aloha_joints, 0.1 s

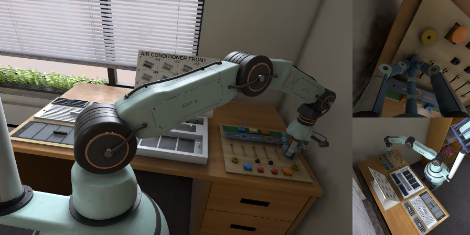R joints 60 62 47 10 66 -155, 316 -593 28, 0 0 -100, -3 100 0, 2, tips 0 -11 147, 6 4 146, -6 4 146. Torso joints 193. Base. Camera -364 -177 562, 84 7 -54, 13 -99 7
[1.042, 1.084, 0.814, 0.178, 1.157, -2.712, 0.01, 0.000, -0.011, 0.147, 0.006, 0.004, 0.146, -0.006, 0.004, 0.146, 0.193, 0.000, 0.000, 0.000]

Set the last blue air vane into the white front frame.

[1.042, 1.072, 0.820, 0.178, 1.163, -2.711, 0.00, 0.000, -0.003, 0.143, -0.002, -0.001, 0.141, 0.002, -0.002, 0.141, 0.193, 0.000, 0.000, 0.000]
